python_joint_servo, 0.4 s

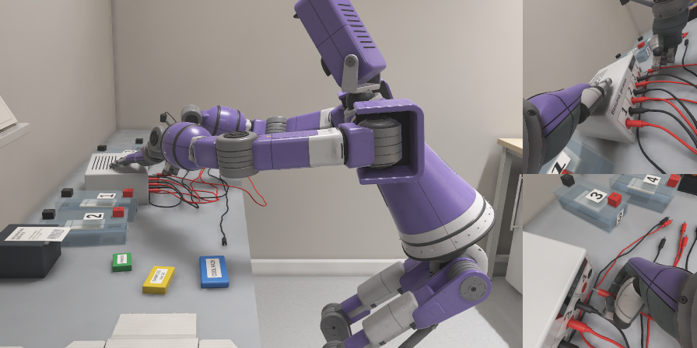R joints 98 33 -47 63 48 -84 102, 703 -261 26, 24 56 -79, 26 -83 -50, 1, tips 18 35 106, 19 56 108, 6 45 63, -10 44 56. L joints 116 12 -88 59 71 -37 17, 717 -62 59, 20 -15 -97, -77 58 -25, 31, tips 56 -104 75, 27 -144 97, 4 -156 99, -18 -146 97. Torso joints 314. Base. Camera 238 1361 518, 8 -96 -27, -99 -10 4
right.servo_j([1.708, 0.580, -0.816, 1.091, 0.846, -1.474, 1.788])
right.gripper.move(0.001)
right.move_thumb(0.018, 0.035, 0.106)
right.move_index(0.019, 0.056, 0.108)
right.move_middle(0.006, 0.045, 0.063)
right.move_ring(-0.010, 0.044, 0.056)
left.servo_j([2.033, 0.214, -1.539, 1.036, 1.232, -0.638, 0.298])
left.gripper.move(0.031)
left.move_thumb(0.056, -0.104, 0.075)
left.move_index(0.027, -0.144, 0.097)
left.move_middle(0.004, -0.156, 0.099)
left.move_ring(-0.018, -0.146, 0.097)
torso.move(0.314)
base.move(0.000, 0.000, 0.000)

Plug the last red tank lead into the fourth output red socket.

right.servo_j([1.749, 0.543, -0.830, 1.003, 0.853, -1.487, 1.725])
right.gripper.move(0.000)
right.move_thumb(0.019, 0.040, 0.103)
right.move_index(0.020, 0.051, 0.105)
left.servo_j([2.028, 0.154, -1.547, 0.925, 1.330, -0.716, 0.195])
left.gripper.move(0.016)
left.move_index(0.028, -0.133, 0.107)
left.move_middle(0.005, -0.145, 0.111)
left.move_ring(-0.016, -0.134, 0.107)
